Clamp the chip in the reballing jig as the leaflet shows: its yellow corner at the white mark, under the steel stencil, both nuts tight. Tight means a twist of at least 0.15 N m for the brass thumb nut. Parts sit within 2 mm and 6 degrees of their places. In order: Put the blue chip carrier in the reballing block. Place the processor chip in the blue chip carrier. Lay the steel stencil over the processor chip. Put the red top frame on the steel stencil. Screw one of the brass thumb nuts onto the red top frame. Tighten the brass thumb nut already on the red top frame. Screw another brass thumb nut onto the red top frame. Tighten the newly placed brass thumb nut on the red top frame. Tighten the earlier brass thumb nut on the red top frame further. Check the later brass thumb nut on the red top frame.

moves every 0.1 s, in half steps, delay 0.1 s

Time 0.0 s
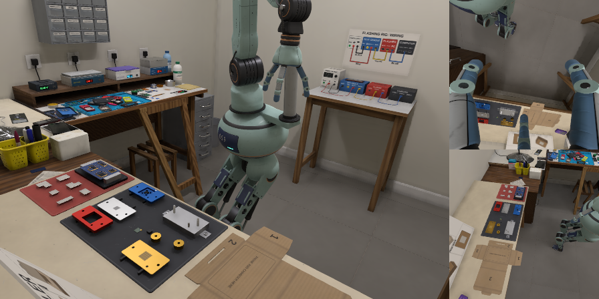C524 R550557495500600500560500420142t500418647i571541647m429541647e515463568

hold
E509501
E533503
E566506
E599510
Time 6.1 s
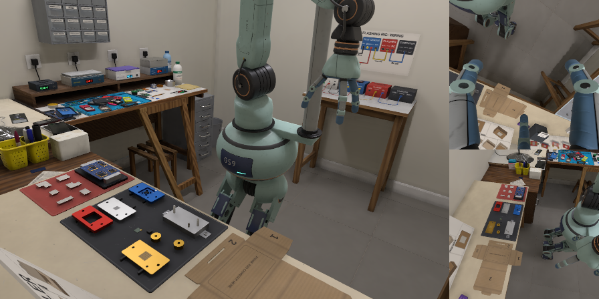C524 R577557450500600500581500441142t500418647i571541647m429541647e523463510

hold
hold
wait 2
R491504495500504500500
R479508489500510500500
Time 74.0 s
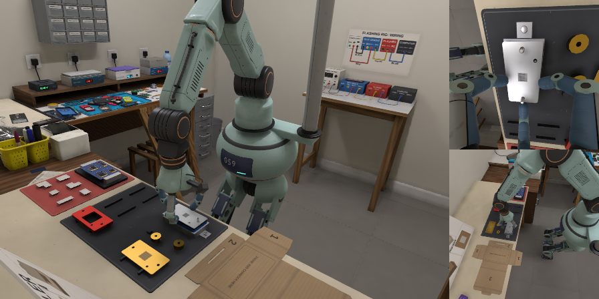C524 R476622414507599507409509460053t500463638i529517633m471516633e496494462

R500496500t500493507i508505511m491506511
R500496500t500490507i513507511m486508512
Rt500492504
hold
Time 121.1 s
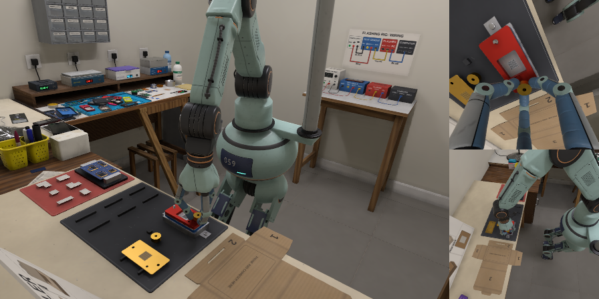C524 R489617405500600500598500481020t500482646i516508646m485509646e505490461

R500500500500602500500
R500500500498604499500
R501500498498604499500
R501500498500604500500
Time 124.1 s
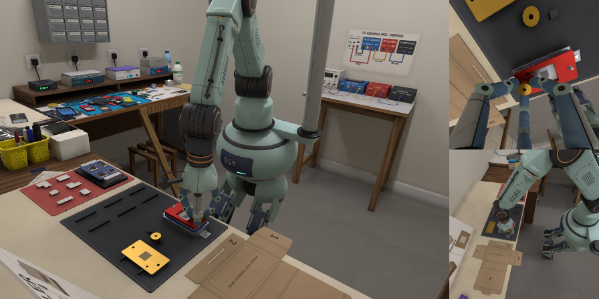C524 R490617405500600500501500600023t500481646i517509647m483510646e505490461

Rt500493500i506504500m494503500
Ri504503500
hold
R500500500500498500500i501501500
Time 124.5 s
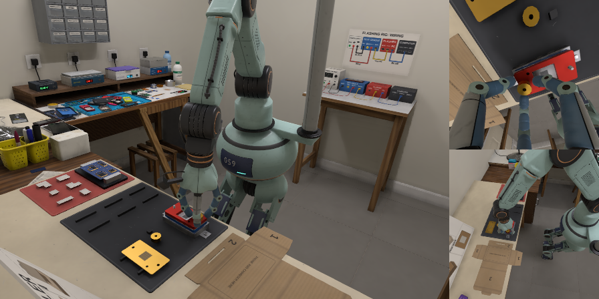C524 R490617405500600500501500600035t500474646i522512646m478513646e505490461

R500498500500484500500
R500498500500466500500
R500498500500436500500
R500500500500410500500
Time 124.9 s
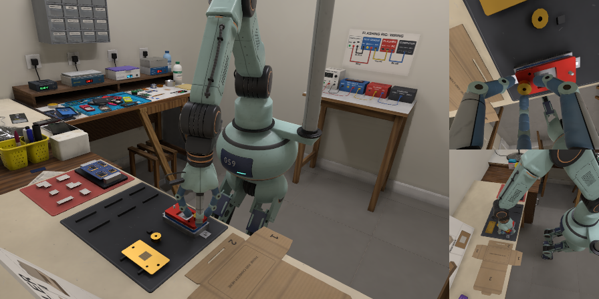C524 R490617405500600500482500598037t500474646i523513647m477513646e505490462

R500500500500398500500
R500502500500398500500
R500500500500398500500
R500500500500398500500
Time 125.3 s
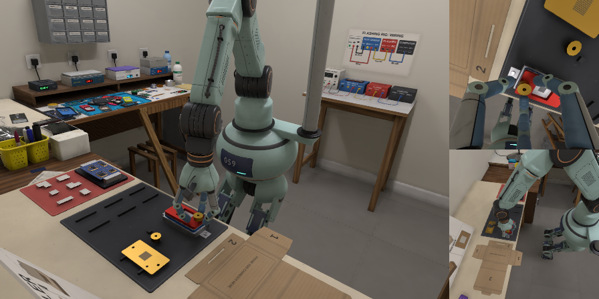C524 R490617405500600500419500559037t500474646i523513647m477513646e505490462

R500500500500396500500
R500500500500396500500
R500500500500396500500
R498500499500396500500
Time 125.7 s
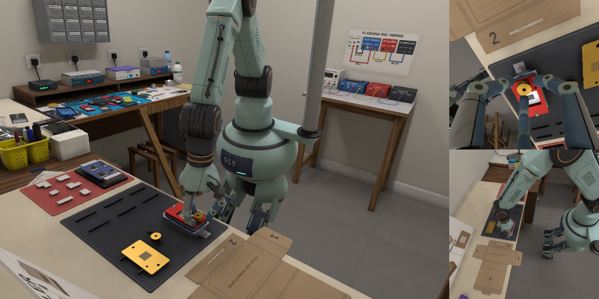C524 R490617405500600500403500476037t500474646i523513647m477513646e505490462

R498500499500396500500
R500500500500396500500
R502500501502396501500
R500500500502396501500
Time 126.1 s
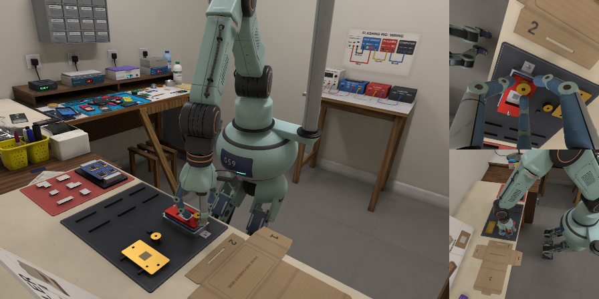C524 R490617405500600500441500419037t500474646i523513647m477513646e505490462

R500500500500398500500
R500500500500398500500
R500500500500398500500
R500500500500396500500
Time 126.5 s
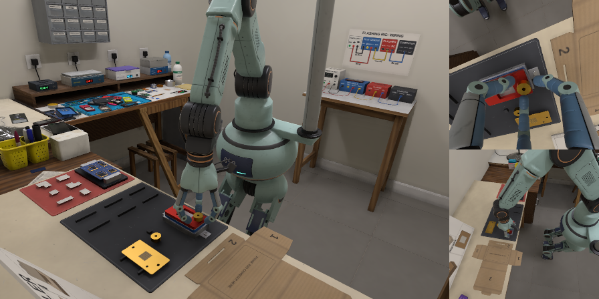C524 R490617405500600500515500401037t500474646i523513647m477513646e505490462

R500500500500398500500
R500500500500396500500
R500500500502396501500
R500500500502396501500
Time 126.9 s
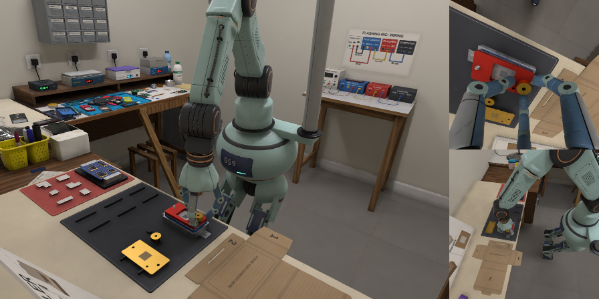C524 R490617405500600500586500448037t500474646i523513647m477513646e505490462

R500500500500396500500
R500500500500396500500
R500498500500398500500
R500500500500398500500
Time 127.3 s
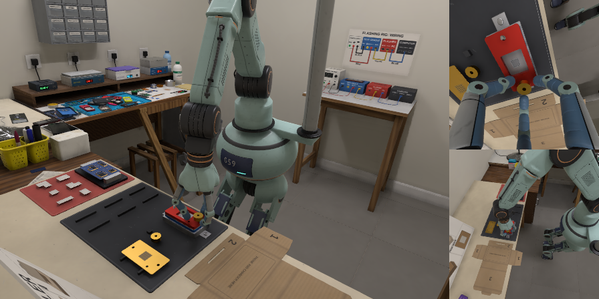C524 R490617405500600500599500514037t500474646i523513647m477513646e505490462

R500500500500396500500
R500500500500402500500
R500500500500424500500
R500500500500452500500
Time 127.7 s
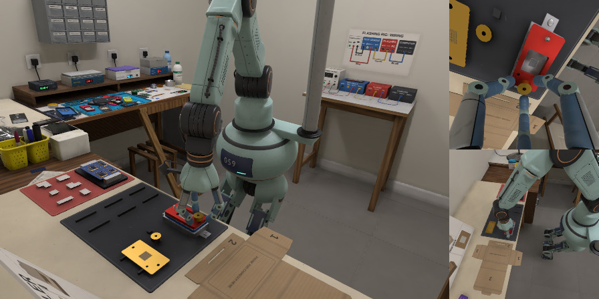C524 R490617405500600500563500578037t500474646i523513647m477513646e505490462

R500500500500478500500
hold
hold
Rt500505500i495497500m505498500
Rt500511500i490494500m510495500
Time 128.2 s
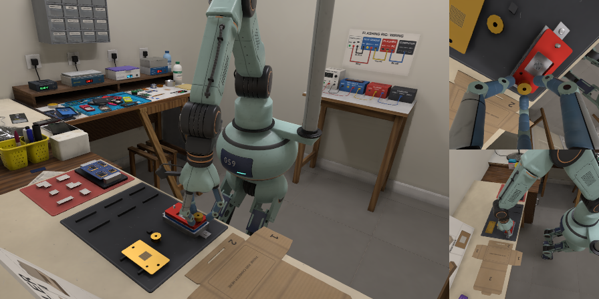C524 R490617405500600500551500586037t500474646i523513647m477513646e505490462

Rt500511500i490494500m510494500
Rt500502499i496498498m504498498
Rt500504497i492496495m506496496
Rt500508496i489494494m510494494
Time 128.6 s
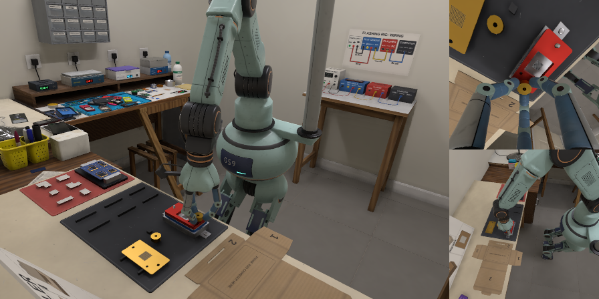C524 R489617405500600500551500586021t500482647i517509647m484510647e505490462

R500500500500502500500t500508497
R500500500500514500500t500507497m509495496
R500500500500532500500
R500500500500558500500
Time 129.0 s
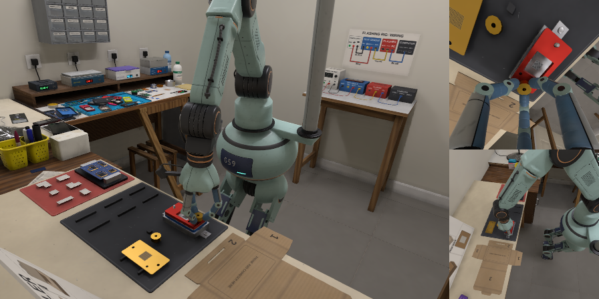C524 R490617405500600500555500584020t500482646i516509646m485509646e505490461

R501500498500580500500
R501500498500590500500
R500500500500592500500
R500500500500594500500
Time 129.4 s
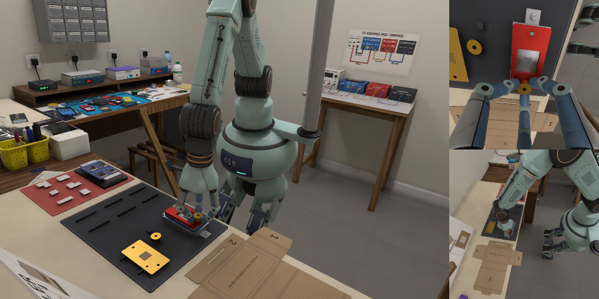C524 R490617405500600500590500544020t500482646i516508646m485509646e505490461

R500500500500592500500
R500500500500592500500
R500500500500590500500
R500500500500590500500
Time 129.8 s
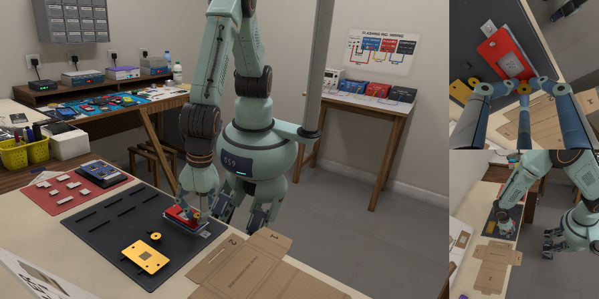C524 R489617405500600500595500467020t500482646i516508646m485509646e505490461

R500500500500592500500m507494496
R500500500500592500500
R500500500500588500500
R500500500500570500500
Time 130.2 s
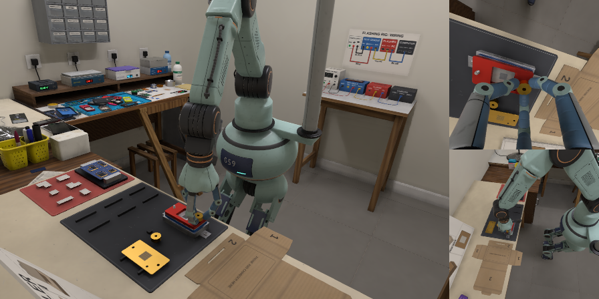C524 R489617405500600500559500419020t500482646i516508646m485509646e505490461

R500500500500546500500
R500500500500522500500t500506498i492496496m506495497
Rt500504498i493497497m505496498
hold
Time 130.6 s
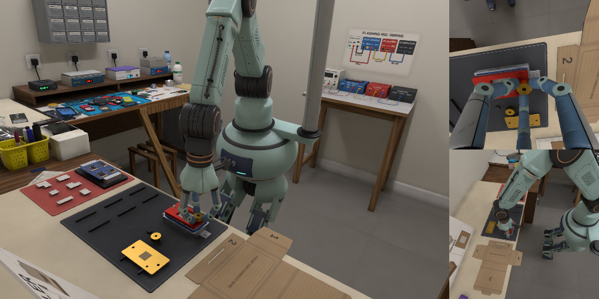C524 R489617405500600500526500403020t500482646i516508646m485509646e505490461

Rt500505498
R500500500500502500500i494497497
R500500500500516500500
R500500500500534500500
R500500500500562500500
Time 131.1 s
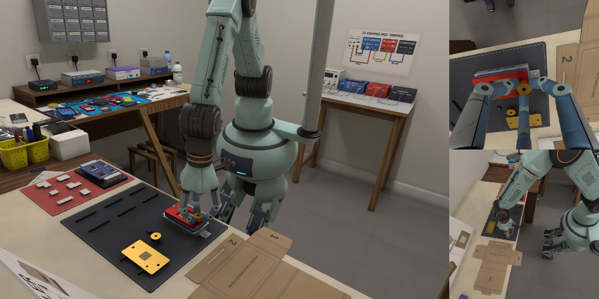C524 R490617405500600500521500402020t500482646i516508646m484509646e505490462

R500500500500584500500
R500500500500594500500
R500500500500596500500t500506497i492496496m507496496
R500500500500596500500t500507497i491495496m508495496
